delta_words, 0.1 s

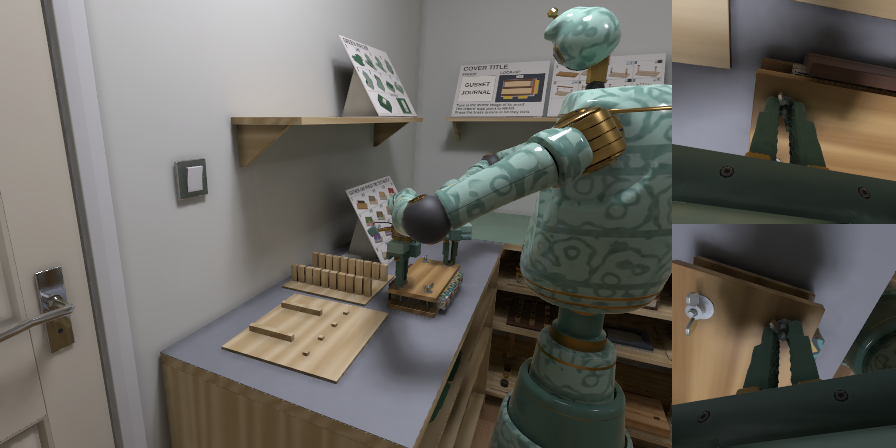R 352 428 1192, 0 100 1, 100 0 3, 11. L 178 428 1032, -1 100 1, 52 0 85, 11. Base. Camera 507, 0 25 97, 100 0 0

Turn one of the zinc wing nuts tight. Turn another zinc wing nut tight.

R right 1 away 1 cw 10 close 10 L right 1 cw 10 close 5 B500500500
